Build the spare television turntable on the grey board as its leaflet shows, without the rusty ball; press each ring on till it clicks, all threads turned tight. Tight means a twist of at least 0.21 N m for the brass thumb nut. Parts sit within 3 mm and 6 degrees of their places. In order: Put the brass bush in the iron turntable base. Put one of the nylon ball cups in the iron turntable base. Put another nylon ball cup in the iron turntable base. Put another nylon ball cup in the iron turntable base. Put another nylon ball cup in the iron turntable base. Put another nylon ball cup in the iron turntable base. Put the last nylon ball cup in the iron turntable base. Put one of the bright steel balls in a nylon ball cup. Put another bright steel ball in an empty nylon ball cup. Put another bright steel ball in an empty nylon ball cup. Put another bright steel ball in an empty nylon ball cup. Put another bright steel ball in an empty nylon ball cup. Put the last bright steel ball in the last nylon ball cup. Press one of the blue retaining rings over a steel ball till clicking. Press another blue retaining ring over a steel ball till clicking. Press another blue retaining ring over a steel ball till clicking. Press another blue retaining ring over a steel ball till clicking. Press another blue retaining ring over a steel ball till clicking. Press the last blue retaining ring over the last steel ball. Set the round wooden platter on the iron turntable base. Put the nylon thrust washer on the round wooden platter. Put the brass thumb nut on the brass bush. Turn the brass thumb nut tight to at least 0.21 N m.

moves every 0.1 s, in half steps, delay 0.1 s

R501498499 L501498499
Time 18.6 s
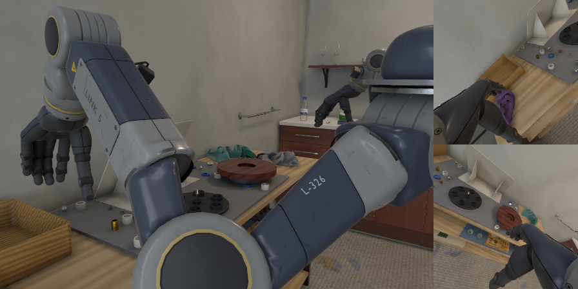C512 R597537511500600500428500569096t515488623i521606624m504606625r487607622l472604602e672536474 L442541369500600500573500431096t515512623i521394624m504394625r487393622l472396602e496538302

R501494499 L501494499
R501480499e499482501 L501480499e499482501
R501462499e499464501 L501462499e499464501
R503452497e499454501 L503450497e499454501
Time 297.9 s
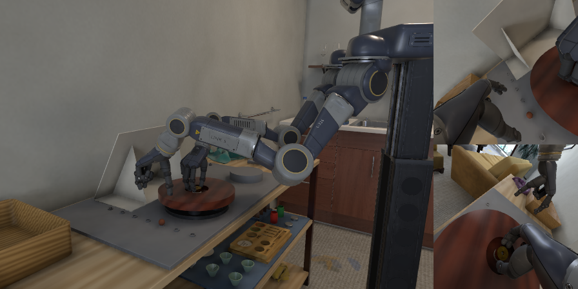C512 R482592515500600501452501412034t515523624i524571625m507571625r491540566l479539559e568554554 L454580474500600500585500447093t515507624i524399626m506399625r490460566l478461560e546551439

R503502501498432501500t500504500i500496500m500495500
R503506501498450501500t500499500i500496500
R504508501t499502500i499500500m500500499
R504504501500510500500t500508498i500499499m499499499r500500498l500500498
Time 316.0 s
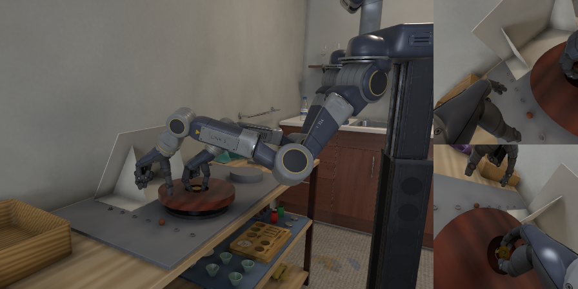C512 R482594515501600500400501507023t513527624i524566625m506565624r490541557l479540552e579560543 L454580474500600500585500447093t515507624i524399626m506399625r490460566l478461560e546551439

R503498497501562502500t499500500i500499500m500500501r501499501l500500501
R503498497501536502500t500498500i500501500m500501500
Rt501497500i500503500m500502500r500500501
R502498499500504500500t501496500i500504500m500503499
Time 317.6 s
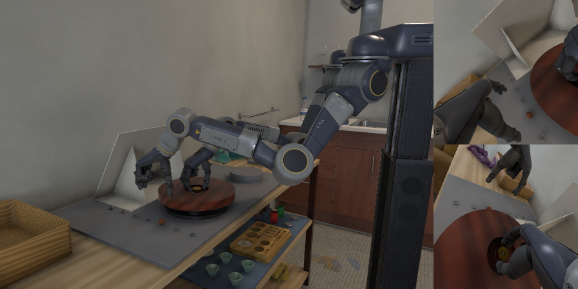C512 R483592515501600501412501452038t515520624i524573625m506573625r490540565l478540557e577560548 L454580474500600500585500447093t515507624i524399626m506399625r490460566l478461560e546551439

R502496499498398501500t500505500i500496500m500496500l501499502
R503496501498410501500
R503498501498422501500i500496500m500496500
R503502501500432500500t500498500i500496500m500496500
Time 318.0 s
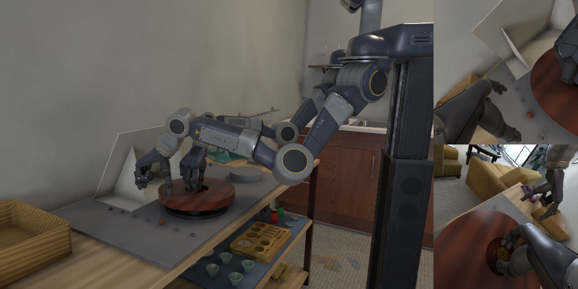C512 R482592515500600501465501406031t515523624i524570625m506569625r490540566l479539559e565551552 L454580474500600500585500447093t515507624i524399626m506399625r490460566l478461560e546551439

R504506501500448500500t500498500i500496500m500496500
R504508501500474500500t500504499i500499500m500501500
R505504503500506500500t501511498i500498499m500499499r500500498l500500498
R505500503498536501500t501516497i499496499m500496499r500500497
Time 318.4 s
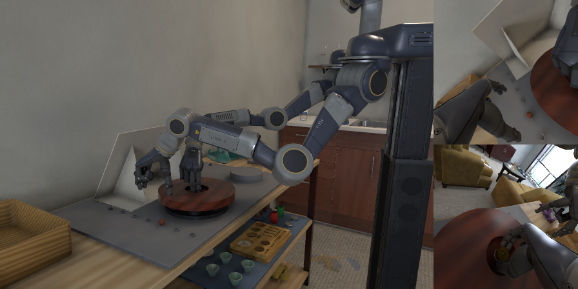C512 R482594515500600501492501400027t515524624i524566625m506566624r490540566l479539559e556538554 L454580474500600500585500447093t515507624i524399626m506399625r490460566l478461560e546551439

R506500500498562501500i499495499r500500497l501500497
R506498500500576500500t503513497i499494499m500496499r500500497
R506498498500586500500t504513497i499493498m500495498r500500497l501501498
R505500496500596500500t505513497r500500497l500500498
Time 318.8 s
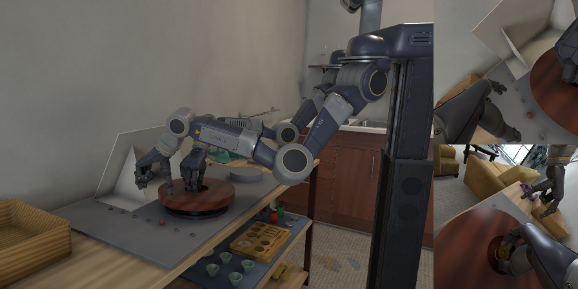C512 R482594515500600501450501414024t513527624i524566625m506565624r490540562l479540556e566552553 L454580474500600500585500447093t515507624i524399626m506399625r490460566l478461560e546551439

R505500496500602500500i499493498r500500497l500500498e558538466
R506498498500602500500t506514497r500500497l500500498
R505500496500602500500
R505500496500602500500r500501498l500501498
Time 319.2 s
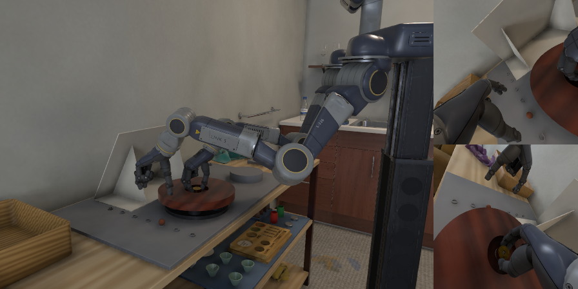C512 R482594515501600500404501471023t513527624i524566625m507565624r490540559l479540553e578561547 L454580474500600500585500447093t515507624i524399626m506399625r490460566l478461560e546551439

R505498496501596502500t505509498i499495499m499496499
R503498495501572502500t501502500i500498500m500499500r500500501l500500501
R503498495501546502500t500499500i500501500m500501500
R503498497500522500500t500498500i500502500m501502500
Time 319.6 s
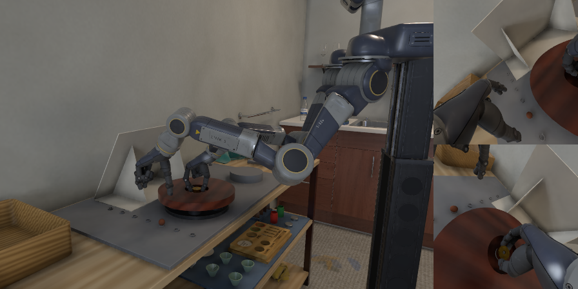C512 R482594515501600500405501531025t512526624i524566625m506566625r491540558l478541553e579558540 L454580474500600500585500447093t515507624i524399626m506399625r490460566l478461560e546551439

Rt501497500i500504500m500503500
hold
Rt500498500
hold
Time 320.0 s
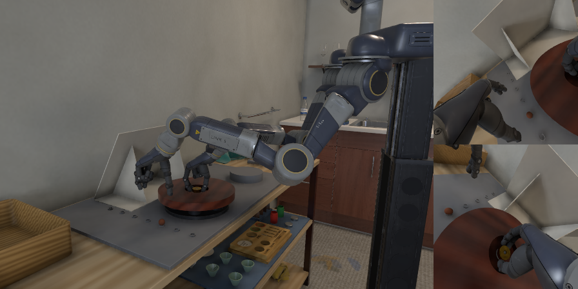C512 R483594514501600500407501536031t513524624i524570625m506569625r491540559l478540554e578557538 L454580474500600500585500447093t515507624i524399626m506399625r490460566l478461560e546551439

R503498501501496502500m501500499
R503498501501490502500t500498500i500501500m501502499r500500501l500499501
R503492501500480500500t501498500i500502500m500504500r500500502l501499503
R503486501500462500500t502498500l501498503e505510509
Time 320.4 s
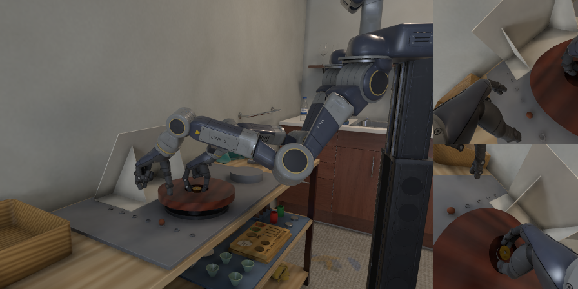C512 R483594514500600500405500531034t512522624i524571625m507571624r491540560l478540554e578557539 L454580474500600500585500447093t515507624i524399626m506399625r490460566l478461560e546551439

R501490504498434501500m499502501r500500502e507516521
R501496504497410499500i500501500r500500502l500500502e497514537
R501498504500400500500r500500502l500500502e479504551
R503498501501398502500r500500502
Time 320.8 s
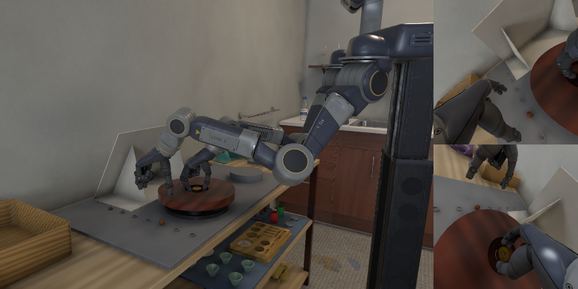C512 R482592514501600500403501478038t514521624i524573625m506574625r491540563l479539557e579560544 L454580474500600500585500447093t515507624i524399626m506399625r490460566l478461560e546551439

R503498501498396501500r500500502l500500501
R503498501497394499500t501502500i500497500m500497500r499501503l500501501
R503496501498404501500t501504500i500495500m500496500
R503496501498418501500i500495500m500496500r500500501
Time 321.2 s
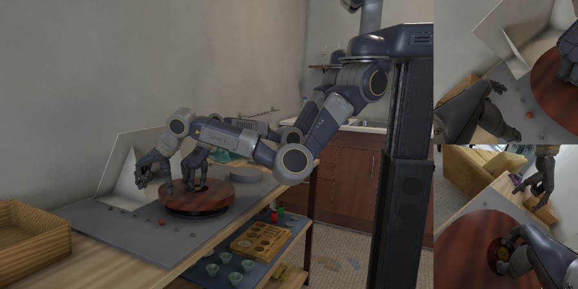C512 R482593514500600501446501416035t515522624i524571625m506572625r490540566l479539559e570555552 L454580474500600500585500447093t515507624i524399626m506399625r490460566l478461560e546551439

R503498501497428499500t500499500i500495500m500496500
R503504501499442498500i500496500m500496500
R503510503500460500500t500501500i500499500m501500500
R505508503501494502500t500507499i500498499m500499499r500500499l500500499
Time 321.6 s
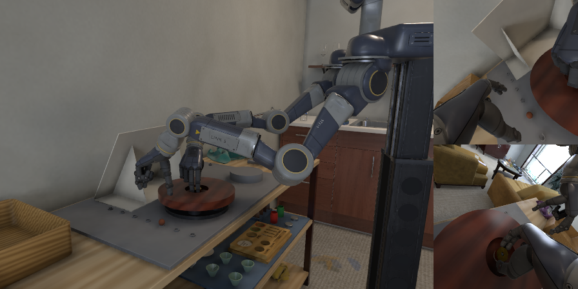C512 R482594514501600501495501400030t515522624i524566625m506567625r490540566l479539559e554536554 L454580474500600500585500447093t515507624i524399626m506399625r490460566l478461560e546551439

R505502503500526500500t501513498i499496499m500497499r500500497l500500497
R507500502500552500500t501515497i499494498m499495498
R506500500500570500500m500496499r500500497l501501497
R506500498500582500500t504513497i499492498m500496499r500500497
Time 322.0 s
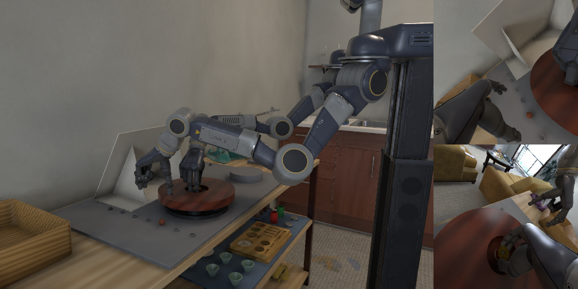C512 R482594515500600501469501405024t513526624i524565625m506564624r490540563l479539557e560545554 L454580474500600500585500447093t515507624i524399626m506399625r490460566l478461560e546551439

R506500498500594500500r500500497l501501498
R506500498500602500500t506512497r500500497l500500498e563548473
R506500498500602500500r500500497l500500498
R506500498500602500500l500500498
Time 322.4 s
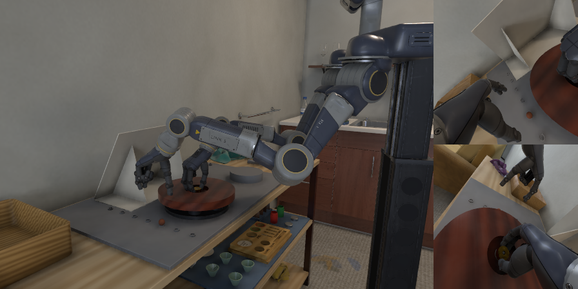C512 R482594515501600500410501456023t512527623i524565625m506564624r491540559l479540553e577560549 L454580474500600500585500447093t515507624i524399626m506399625r490460566l478461560e546551439

R505500496500602500500e522500457
R505500496501600502500t506511498r500501499
R505500496501582502500t503505499i499497499m500498499
R505498496501558502500t500499500i500501500m500501500r500500501l500500501
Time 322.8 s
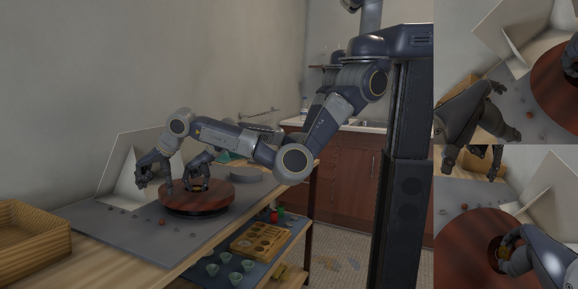C512 R482594515501600500403501523024t512526624i524565625m506565624r491541558l479540552e579559541 L454580474500600500585500447093t515507624i524399626m506399625r490460566l478461560e546551439

R503498497501532502500t500498500i500502500m500502500r500499501
Rt500497500i500503500m500502500
Rt500497500m500502500
Rt500498500i500502500
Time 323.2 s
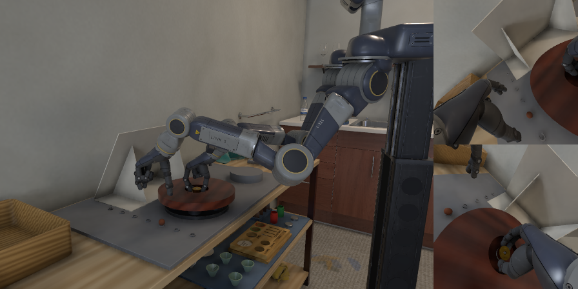C512 R482594514500600500407500537030t512523624i524569625m506568624r491540559l479540553e578557539 L454580474500600500585500447093t515507624i524399626m506399625r490460566l478461560e546551439

Rt500499500
R503498501500498500500
R503498501500494500500i500501500m500501500
R503494501500484500500t500499500
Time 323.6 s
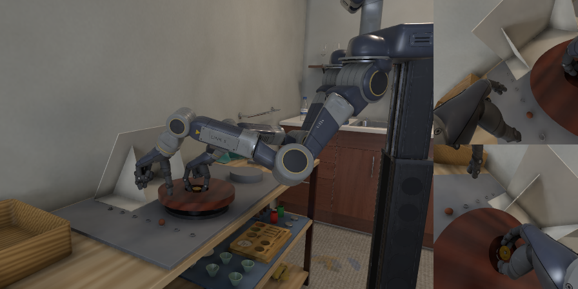C512 R482594514500600500407500535032t512523624i524570625m506569624r491540559l479540553e578557539 L454580474500600500585500447093t515507624i524399626m506399625r490460566l478461560e546551439

R503488501498472501500i500501500m500501500
R503488501498446501500
R503494503500418500500
R503498503500402500500t501499500i500502500m500501500r500500501l500500501e486508549
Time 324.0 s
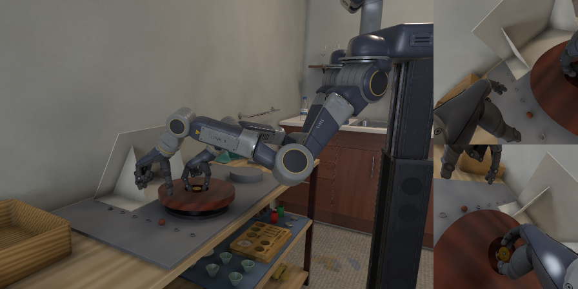C512 R482592514501600500400501504034t512522623i524571625m506570624r491540559l479540553e579560542 L454580474500600500585500447093t515507624i524399626m506399625r490460566l478461560e546551439

R503498501500398500500t502499500m500502500r500500503l501498502
R501500502498396501500t502499501i500502500m500502501r500500503l501498503
R501498502498392501500t502499501m500502501
R503496501498400501500t501504500i500496500m500496500r499501505l500500504
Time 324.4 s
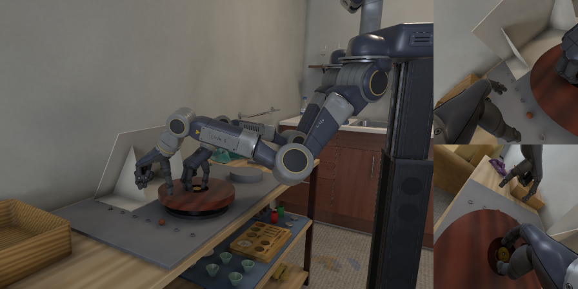C512 R482593514500600501433501426037t514521624i524573625m506572625r491540562l479538556e571557552 L454580474500600500585500447093t515507624i524399626m506399625r490460566l478461560e546551439

R503496501498414501500t501505500m500495500
R503498501497422499500t501505500i500496500m500495500
R503502501499434498500t500499500i500496500m500496500
R503508501500452500500t500501500i499500500m501500500
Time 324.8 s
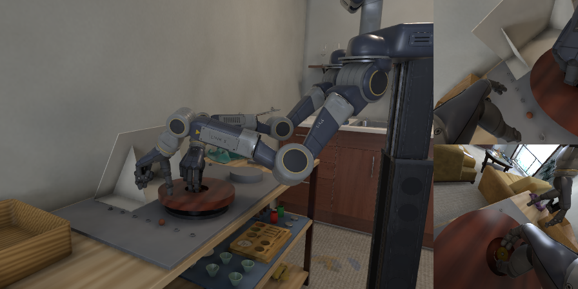C512 R482593514501600501481501402030t515523625i524568625m506567625r490540566l479539559e561546555 L454580474500600500585500447093t515507624i524399626m506399625r490460566l478461560e546551439

R505508503498480501500t500506499i500499500m500499499r500500499l500501499
R505502503498512501500t501512498i500497499m500497499r500500497l500500498
R505500503500544500500t501515496i500495498m499495498l501500497
R506500500500566500500t501513497r500500497l501500497
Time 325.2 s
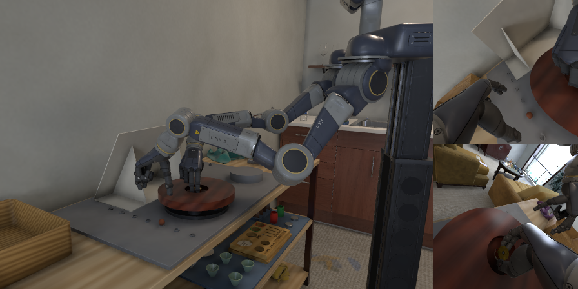C512 R482594515500600500486500401025t515526624i524567625m506565624r490540564l479539558e556539555 L454580474500600500585500447093t515507624i524399626m506399625r490460566l478461560e547551439

R508500498500576500500t502513497i499494499m500495499r500500497
R505498496500588500500t504513497r500500497l500500498
R505498496500598500500r500500497l500500498
R505500496500602500500l500501498e556538471
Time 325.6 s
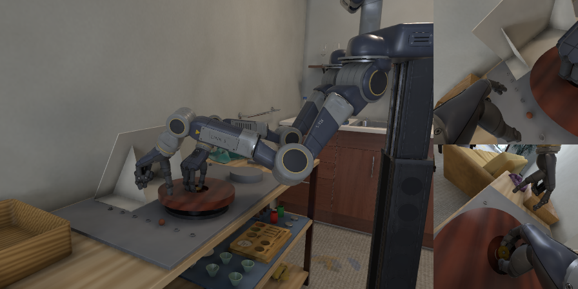C512 R482594515501600500432501427023t512527624i524565625m506564625r490540561l479539555e569556554 L454580474500600500585500447093t515507624i524399626m506399625r490460566l478461560e546551439

R505500496500602500500t506513497r500501497l500501498
R505500496500602500500
R505500496500602500500
R504500494501592502500t504508499i499497499m500497499
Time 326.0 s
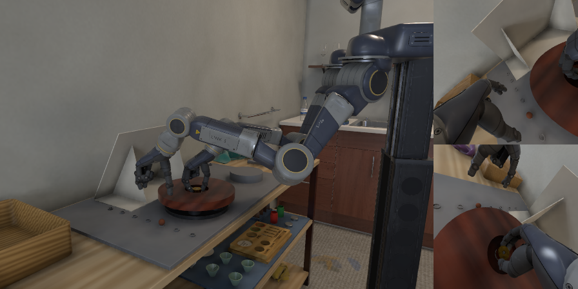C512 R482594515501600500400501493023t513527624i524566625m506564625r490541558l479540552e578561548 L454580474500600500585500447093t515507624i524399626m506399625r490460566l478461560e546551439

R504498494501568502500t500501500i500499500m500499500r500500501
R504498494501542502500t500499500i500501500m500501500
Rt500497500i500502500m500502500
Rt501496500i500504500m500503500
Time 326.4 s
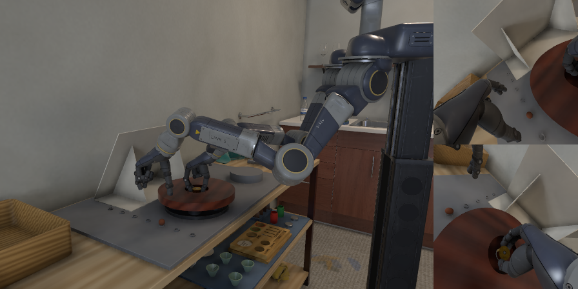C512 R482594514500600500407500536027t512525624i524567625m506567625r490541558l479540552e577557541 L454580474500600500585500447093t515507624i524399626m506399625r490460566l478461560e546551439

R503498501500502500500
R503498501t500499500
Rm500500499
R503498501500498500500
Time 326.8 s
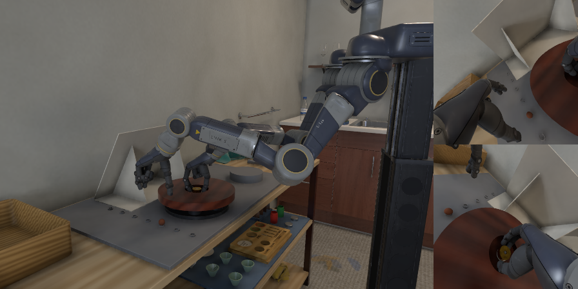C512 R483594514500600500407500537033t513522624i524570625m506569625r490541558l479540552e577557540 L454580474500600500585500447093t515507624i524399626m506399625r490460566l478461560e546551439

R503498503500494500500
R503496503500488500500t501498500i500502500m500503500r500500502l500500502
R503488501500478500500m500504500r500500503l500500503
R503486501498460501500t502498500i500502500r500500504l500499502
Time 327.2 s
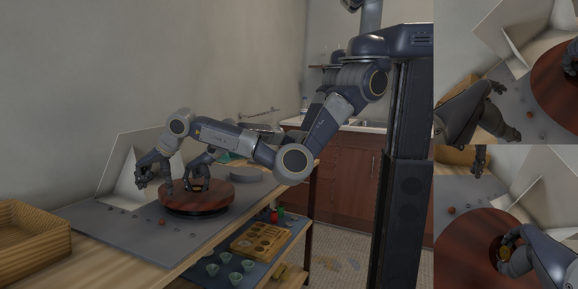C512 R483594514501600500405501530035t513522624i524572625m506571625r490541560l478540554e577558541 L454580474500600500585500447093t515507624i524399626m506399625r490460566l478461560e546551439

R503492501498432501500r500500504l500500502
R501498504500410500500m500500501l500500502
R501498504500402500500r500500502
R501498502498402501500r500500502l500500502
